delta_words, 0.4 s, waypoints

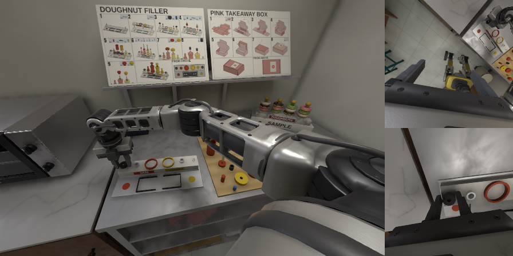R -279 424 333, 0 100 0, 98 0 22, 34. L -335 17 21, 0 100 0, 79 0 61, 110. Base. Head -38 36. Camera 485, 0 59 81, 100 0 0

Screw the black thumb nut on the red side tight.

R right 0 ccw 45 L right 1 B500500500 E500500
